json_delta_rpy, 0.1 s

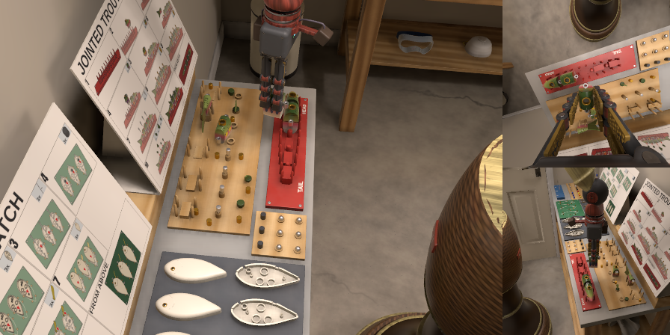R 564 -160 145, 1 0 -100, 7 100 0, 32. Base. Camera 397 633 852, 17 -63 -76, -96 -28 2

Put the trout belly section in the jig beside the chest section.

{"arm": {"position": {"x": -4.0, "y": 0.1, "z": 2.8}, "rotation": {"roll": -0.2, "pitch": 0.0, "yaw": -7.6}, "grip": 0.16}}
